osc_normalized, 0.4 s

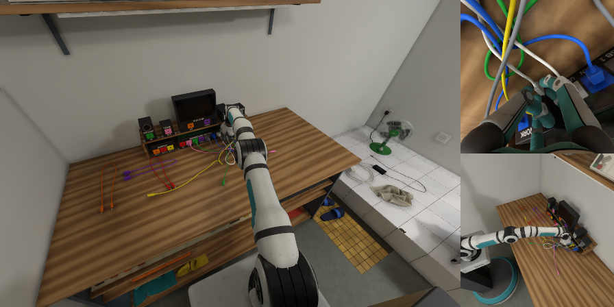R 866 -207 18, 32 -4 -95, 94 -11 33, 35, tips 0 28 100, 16 -2 148, 14 20 147, -15 20 147, -16 -5 147. Base. Camera 20 152 735, 67 -30 -68, -41 -91 0

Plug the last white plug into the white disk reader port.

[0.000, 0.000, 0.000, 0.000, 0.000, 0.000, 0.61, 0.000, 0.000, 0.000, -0.042, -0.003, 0.001, -0.003, 0.004, -0.007, 0.034, -0.055, 0.003, 0.049, 0.019, 0.000, 0.000, 0.000, 0.000]
